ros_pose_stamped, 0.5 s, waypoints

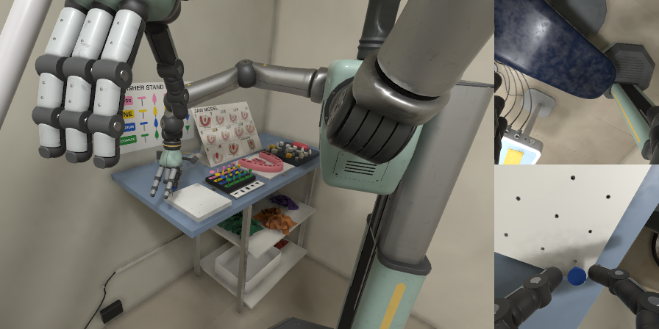R 610 -83 57, -2 10 -99, -8 99 10, 23, tips 0 -22 145, 23 101 130, 0 18 146, -23 102 130. L 319 461 457, 0 0 -100, 0 -100 0, 126, tips 0 76 145, 23 -74 147, 0 -74 147, -23 -74 147. Base. Camera 164 676 520, 21 -90 -39, -97 -25 7
right_pose: {position: {x: 0.6104, y: -0.0826, z: 0.0569}, orientation: {x: 0.042, y: -0.998, z: -0.052, w: 0.007}}
right_gripper: {position: 0.0227}
right_thumb: {thumb_x: 0.0000, thumb_y: -0.0222, thumb_z: 0.1447}
right_index: {index_x: 0.0230, index_y: 0.1015, index_z: 0.1302}
right_middle: {middle_x: 0.0000, middle_y: 0.0183, middle_z: 0.1461}
right_ring: {ring_x: -0.0230, ring_y: 0.1021, ring_z: 0.1295}
left_pose: {position: {x: 0.3193, y: 0.4610, z: 0.4568}, orientation: {x: 1.000, y: 0.000, z: -0.001, w: 0.001}}
left_gripper: {position: 0.1261}
left_thumb: {thumb_x: 0.0000, thumb_y: 0.0757, thumb_z: 0.1449}
left_index: {index_x: 0.0230, index_y: -0.0741, index_z: 0.1465}
left_middle: {middle_x: 0.0000, middle_y: -0.0741, middle_z: 0.1465}
left_ring: {ring_x: -0.0230, ring_y: -0.0741, ring_z: 0.1465}
base: {forward: 0.0000, left: 0.0000, turn_left: 0.000}

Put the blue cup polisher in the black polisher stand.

right_pose: {position: {x: 0.6102, y: -0.0826, z: 0.0569}, orientation: {x: 0.042, y: -0.998, z: -0.052, w: 0.007}}
right_gripper: {position: 0.0085}
right_thumb: {thumb_x: 0.0000, thumb_y: -0.0144, thumb_z: 0.1447}
right_index: {index_x: 0.0230, index_y: 0.1022, index_z: 0.1297}
right_middle: {middle_x: 0.0000, middle_y: 0.0109, middle_z: 0.1461}
right_ring: {ring_x: -0.0230, ring_y: 0.1030, ring_z: 0.1293}
left_pose: {position: {x: 0.3193, y: 0.4608, z: 0.4569}, orientation: {x: 1.000, y: 0.000, z: 0.000, w: 0.001}}
base: {forward: -0.0001, left: 0.0000, turn_left: 0.000}
